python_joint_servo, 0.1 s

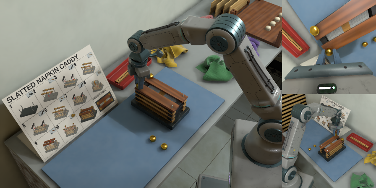R joints 10 33 -9 91 6 56 120, 590 -153 144, 1 0 -100, -63 78 0, 24. Torso joints 502. Base. Camera 350 760 1091, 17 -66 -73, -97 -24 0
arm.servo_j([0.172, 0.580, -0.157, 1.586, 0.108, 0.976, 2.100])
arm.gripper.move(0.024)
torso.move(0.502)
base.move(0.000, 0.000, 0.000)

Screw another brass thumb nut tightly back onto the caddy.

arm.servo_j([0.169, 0.583, -0.161, 1.588, 0.111, 0.971, 2.116])
arm.gripper.move(0.000)
